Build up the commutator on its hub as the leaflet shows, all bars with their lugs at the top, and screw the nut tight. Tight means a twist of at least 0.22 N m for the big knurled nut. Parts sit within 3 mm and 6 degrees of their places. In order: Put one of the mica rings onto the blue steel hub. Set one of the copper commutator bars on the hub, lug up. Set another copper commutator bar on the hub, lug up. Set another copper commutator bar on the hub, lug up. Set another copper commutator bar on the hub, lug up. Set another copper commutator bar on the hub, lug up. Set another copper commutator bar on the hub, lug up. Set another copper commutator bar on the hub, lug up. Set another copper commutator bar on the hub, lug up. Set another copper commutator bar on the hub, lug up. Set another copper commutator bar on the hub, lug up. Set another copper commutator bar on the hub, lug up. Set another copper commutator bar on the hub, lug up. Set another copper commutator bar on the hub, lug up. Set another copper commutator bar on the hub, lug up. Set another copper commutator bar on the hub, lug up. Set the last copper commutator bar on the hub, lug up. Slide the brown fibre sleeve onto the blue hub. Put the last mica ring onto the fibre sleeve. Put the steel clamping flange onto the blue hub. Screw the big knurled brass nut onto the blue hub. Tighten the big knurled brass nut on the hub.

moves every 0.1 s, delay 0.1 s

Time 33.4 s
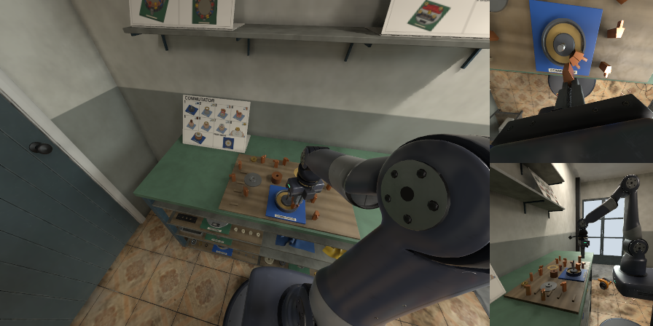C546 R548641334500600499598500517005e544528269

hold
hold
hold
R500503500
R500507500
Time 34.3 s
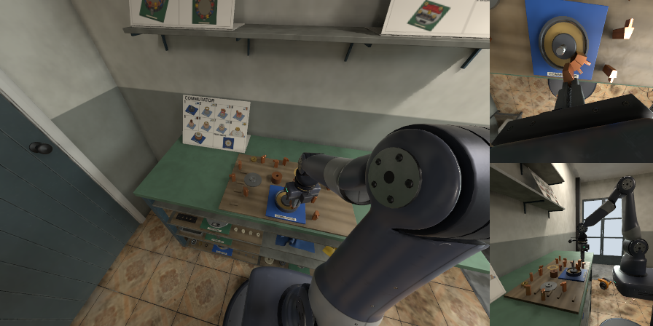C546 R548649334500600499598500517005e544530275

R501513501
R500512500
R500510500
R501508500500501500510
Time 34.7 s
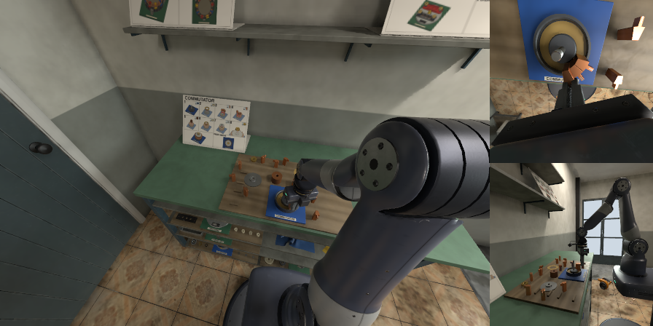C546 R548655334500600499598500517005e545531280

R501504500500501500506
hold
R500500499
hold
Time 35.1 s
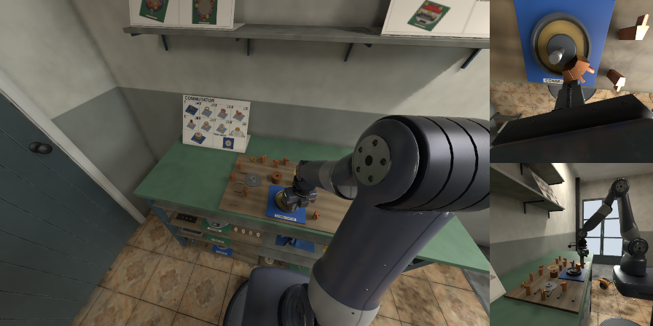C546 R548656335500600499599500517006e545532281

hold
hold
hold
R501487499
R501475499500498501533
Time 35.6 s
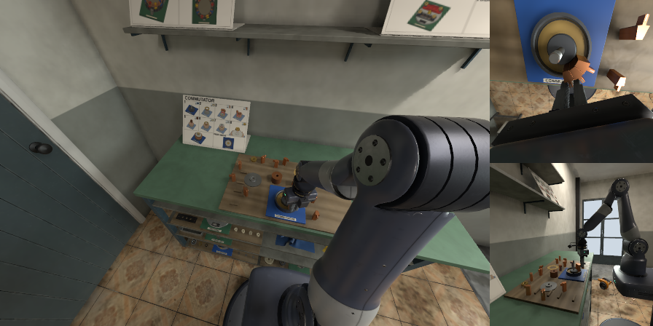C546 R548656334500600499599500517011e545531279

R505471499501491501500
R511475498501483500500
R517486496500474499500
R522497495500467500500
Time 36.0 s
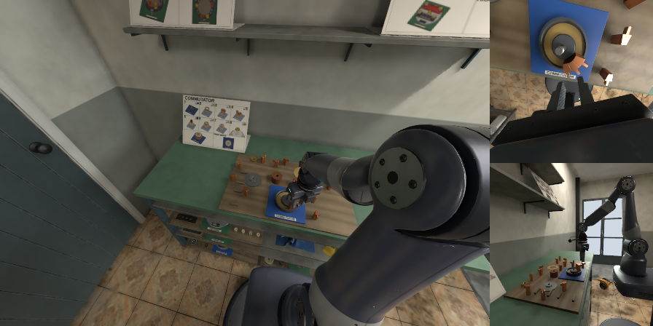C546 R552644334499600500594501535036e545529271

R524506496500465500500
R524510495500464500500
R523512495500464499500
R523512495500465499500
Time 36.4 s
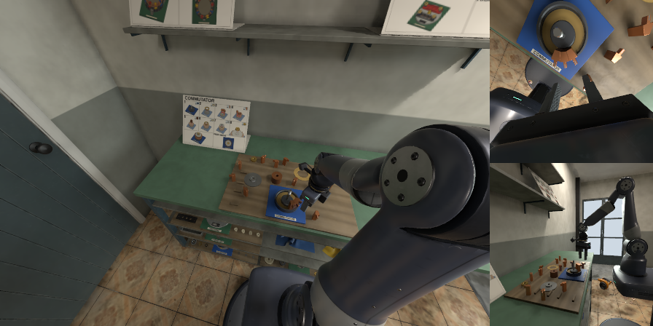C546 R562647332499600500563501578044e548530273

R520511496500469500500
R516509497500475500500
R511506497500482500500
R507503498500489500500
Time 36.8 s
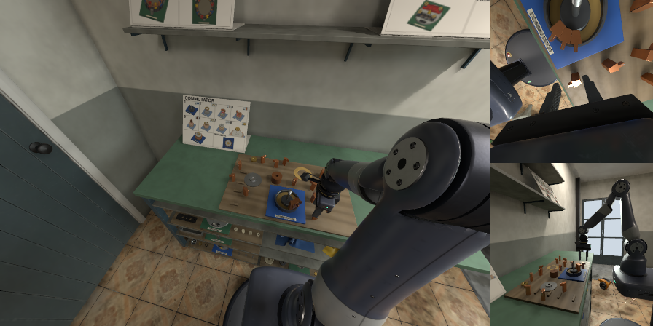C546 R569652331499600500525501597044e551531277

hold
hold
hold
hold
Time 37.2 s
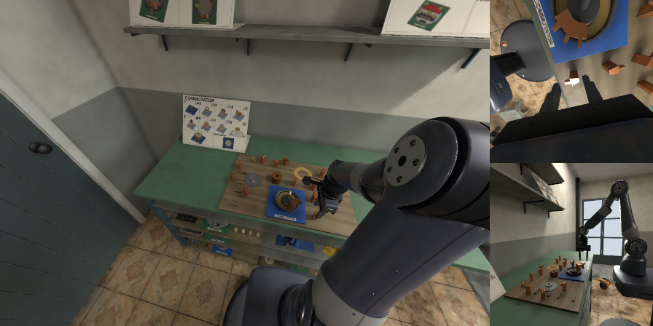C546 R571652330499600500519501598044e552531277

hold
R500507499501499499500
R500514499
R500517499
R500516499
R500512499
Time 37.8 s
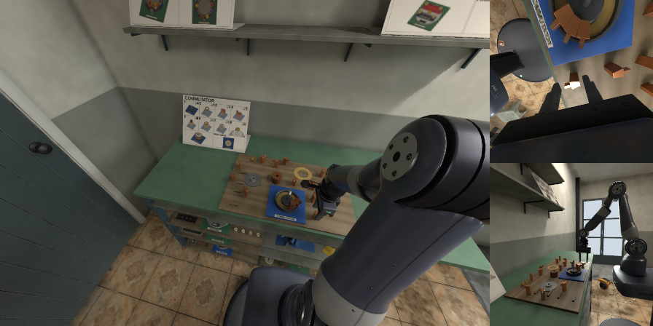C546 R571658330500600500518500598044e553533282

R500507500
R500504500
hold
hold
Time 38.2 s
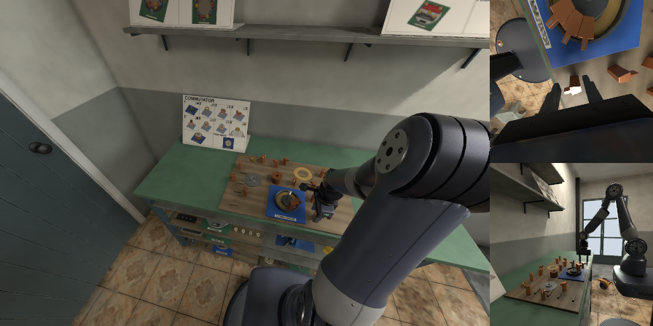C546 R571661330500600500518500598044e554533284

R501499499500500500460
R501499499500500500460
R500499500500500500460
R500500500500500500465
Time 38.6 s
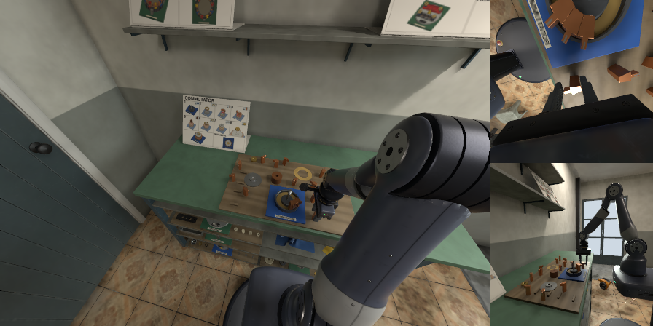C546 R571661330500600500518500598032e554533284

hold
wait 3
R500493499
R499484500
R495471501
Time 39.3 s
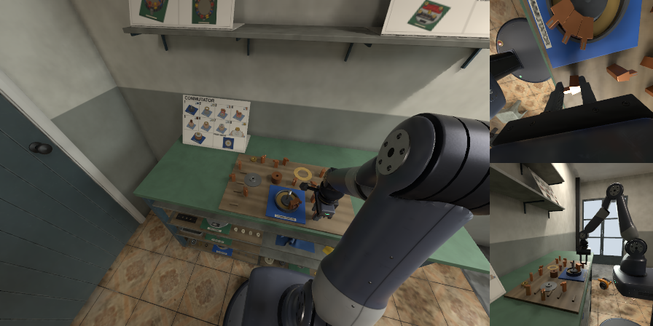C546 R570658330500600500518500598031e553532281

R489461502
R477461505500501500500
R467469509
R460480511500501501500
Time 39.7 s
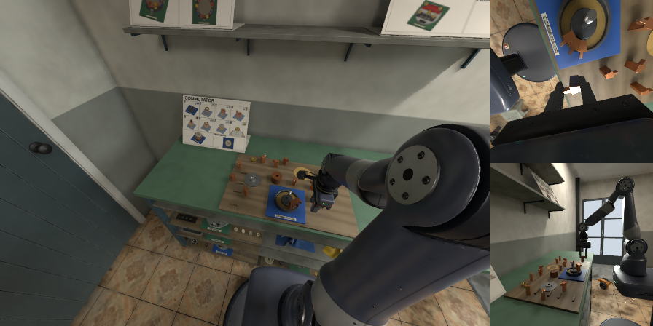C546 R561643333501600500519500598031e547529270

R456489512500502501500
R459495511
R467499509500501501500
R479503506500501501500
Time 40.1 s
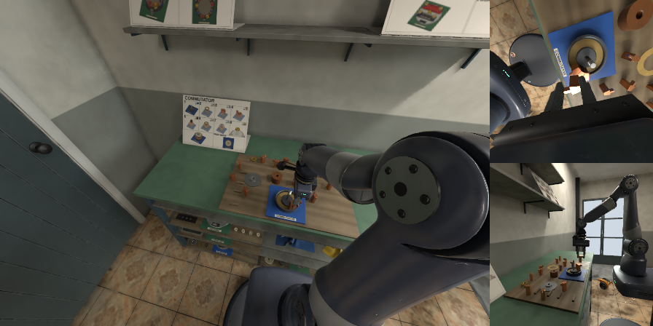C546 R544640337500600500521500598031e543529270

R489505503
R496504501
R499501500
hold
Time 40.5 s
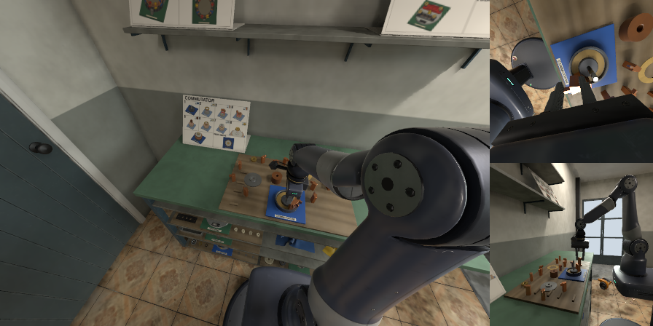C546 R541641338500600500521500598031e542529272

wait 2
R501502499
R501506499
R501513500
R502519501
